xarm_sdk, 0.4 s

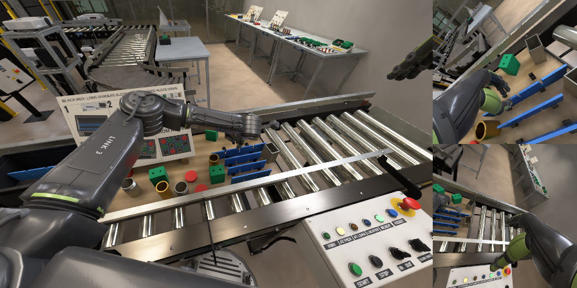R 404 -295 436, 0 0 -100, 100 0 0, 96, tips 15 -12 123, 21 106 124, 4 106 125, -13 107 122, -28 104 102. L 557 -1 72, 2 1 -100, -92 -40 -2, 17, tips 15 -31 124, 24 -63 125, 6 -63 125, -10 -41 66, -22 -40 59. Base. Head 10 47. Camera 102 11 552, 67 12 -73, 17 -98 0
right.set_servo_cartesian([403.6, -294.5, 435.7, -179.9, -0.1, 90.0])
right.set_gripper_position(850)
right.move_thumb(15.0, -12.0, 123.1)
right.move_index(21.1, 105.6, 124.2)
right.move_middle(4.0, 106.3, 125.3)
right.move_ring(-12.5, 106.7, 121.6)
right.move_little(-28.1, 104.4, 102.2)
left.set_servo_cartesian([556.8, -1.0, 71.5, -179.0, 0.0, -66.4])
left.set_gripper_position(149)
left.move_thumb(15.0, -31.2, 124.1)
left.move_index(23.7, -62.8, 125.0)
left.move_middle(6.0, -63.1, 125.2)
left.move_ring(-9.9, -40.7, 65.6)
left.move_little(-21.7, -39.5, 59.2)
base.move(0.0, 0.0, 0.0)
head.move(10.0, 46.9)

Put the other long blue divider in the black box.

right.set_servo_cartesian([403.8, -294.4, 435.6, -180.0, 0.0, 89.9])
left.set_servo_cartesian([556.7, -1.8, 44.6, -179.9, 0.0, -66.2])
left.move_index(23.6, -63.0, 125.0)
left.move_middle(6.0, -63.9, 125.0)
left.move_ring(-9.9, -40.6, 65.0)
left.move_little(-21.6, -39.5, 59.3)
